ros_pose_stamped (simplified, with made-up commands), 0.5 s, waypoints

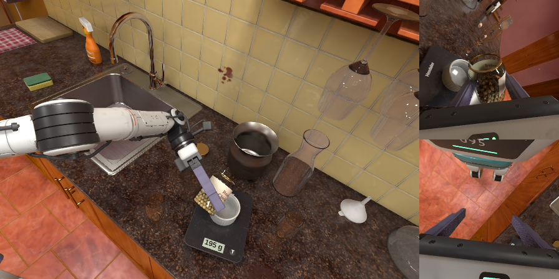R 300 54 304, 0 0 -100, 0 100 0, 128. L 628 346 120, 62 -68 -39, -5 -53 85, 70. Camera 565 48 677, 3 69 -73, 99 9 12
right_pose: {position: {x: 0.3004, y: 0.0539, z: 0.3035}, orientation: {x: 0.000, y: -1.000, z: 0.000, w: 0.000}}
right_gripper: {position: 0.1280}
left_pose: {position: {x: 0.6277, y: 0.3457, z: 0.1201}, orientation: {x: 0.822, y: 0.138, z: 0.298, w: 0.465}}
left_gripper: {position: 0.0698}

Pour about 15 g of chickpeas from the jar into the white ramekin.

right_pose: {position: {x: 0.3001, y: 0.0540, z: 0.3037}, orientation: {x: 0.000, y: -1.000, z: 0.000, w: 0.000}}
left_pose: {position: {x: 0.6261, y: 0.3215, z: 0.1192}, orientation: {x: 0.816, y: 0.147, z: 0.264, w: 0.493}}
left_gripper: {position: 0.0657}
